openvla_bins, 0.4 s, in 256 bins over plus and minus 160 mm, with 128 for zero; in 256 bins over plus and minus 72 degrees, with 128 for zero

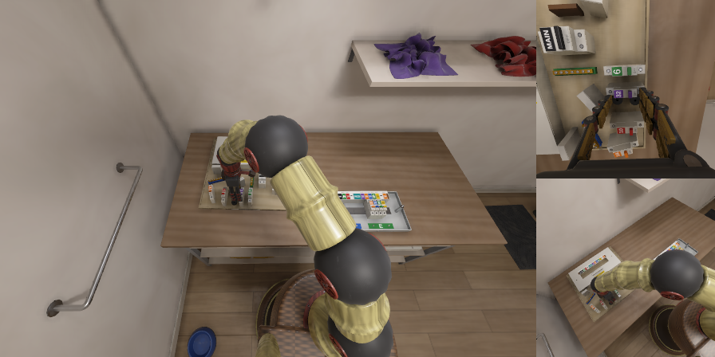R -143 65 981, 0 55 84, -2 84 -55, 56. Base. Camera 1758, 0 -54 -84

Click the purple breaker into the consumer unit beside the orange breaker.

128 128 128 128 128 128 63 128 128 128
